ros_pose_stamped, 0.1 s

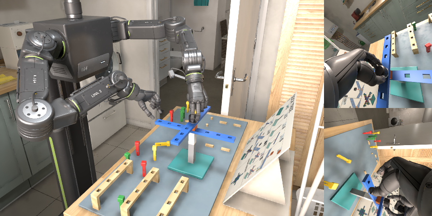R 433 -34 1036, 65 -2 -76, 3 100 0, 28, tips 12 11 104, 13 67 105, 6 37 62, -8 34 55, -18 33 50. L 586 -37 1061, 0 2 -100, -55 83 2, 25, tips 12 -21 104, 20 -59 106, 6 -58 105, -8 -34 50, -18 -33 45. Base. Camera 860 -810 1476, -41 80 -43, 89 45 -2
right_pose: {position: {x: 0.4330, y: -0.0341, z: 1.0359}, orientation: {x: 0.016, y: 0.939, z: -0.006, w: 0.344}}
right_gripper: {position: 0.0277}
right_thumb: {thumb_x: 0.0123, thumb_y: 0.0115, thumb_z: 0.1042}
right_index: {index_x: 0.0128, index_y: 0.0668, index_z: 0.1053}
right_middle: {middle_x: 0.0056, middle_y: 0.0368, middle_z: 0.0624}
right_ring: {ring_x: -0.0085, ring_y: 0.0335, ring_z: 0.0552}
right_little: {little_x: -0.0176, little_y: 0.0332, little_z: 0.0496}
left_pose: {position: {x: 0.5858, y: -0.0373, z: 1.0611}, orientation: {x: -0.290, y: 0.957, z: 0.009, w: 0.002}}
left_gripper: {position: 0.0250}
left_thumb: {thumb_x: 0.0121, thumb_y: -0.0210, thumb_z: 0.1042}
left_index: {index_x: 0.0201, index_y: -0.0587, index_z: 0.1059}
left_middle: {middle_x: 0.0055, middle_y: -0.0584, middle_z: 0.1050}
left_ring: {ring_x: -0.0083, ring_y: -0.0336, ring_z: 0.0495}
left_little: {little_x: -0.0179, little_y: -0.0331, little_z: 0.0448}
base: {forward: 0.0000, left: 0.0000, turn_left: 0.000}

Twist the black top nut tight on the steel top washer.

right_pose: {position: {x: 0.4325, y: -0.0342, z: 1.0361}, orientation: {x: 0.016, y: 0.939, z: -0.006, w: 0.344}}
right_gripper: {position: 0.0275}
right_thumb: {thumb_x: 0.0124, thumb_y: 0.0119, thumb_z: 0.1042}
right_middle: {middle_x: 0.0056, middle_y: 0.0369, middle_z: 0.0617}
right_ring: {ring_x: -0.0085, ring_y: 0.0335, ring_z: 0.0555}
right_little: {little_x: -0.0174, little_y: 0.0333, little_z: 0.0497}
left_pose: {position: {x: 0.5856, y: -0.0370, z: 1.0614}, orientation: {x: -0.010, y: 1.000, z: 0.000, w: 0.000}}
left_gripper: {position: 0.0099}
left_thumb: {thumb_x: 0.0140, thumb_y: -0.0355, thumb_z: 0.1005}
left_index: {index_x: 0.0189, index_y: -0.0490, index_z: 0.1037}
left_middle: {middle_x: 0.0054, middle_y: -0.0523, middle_z: 0.1032}
left_ring: {ring_x: -0.0083, ring_y: -0.0345, ring_z: 0.0475}
left_little: {little_x: -0.0179, little_y: -0.0341, little_z: 0.0438}
base: {forward: -0.0001, left: 0.0001, turn_left: 0.000}
